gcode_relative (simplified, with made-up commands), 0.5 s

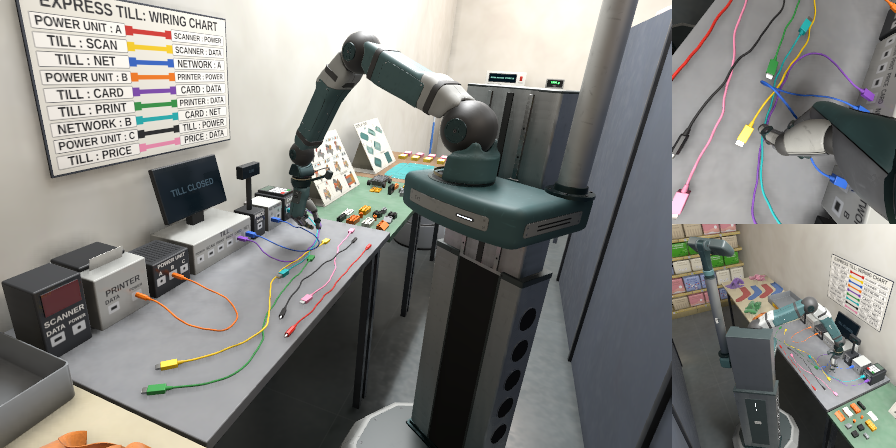R 142 -510 857, -57 -20 -80, 75 27 -60, 0, tips 54 53 113, 21 54 126, 5 37 71. Base. Camera 757 590 1343, -51 -78 -36, -85 53 5

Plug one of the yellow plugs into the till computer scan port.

G91 G1 X7.5 Y18.6 Z3.3 A0.0 B0.0 C1.8 S0.0
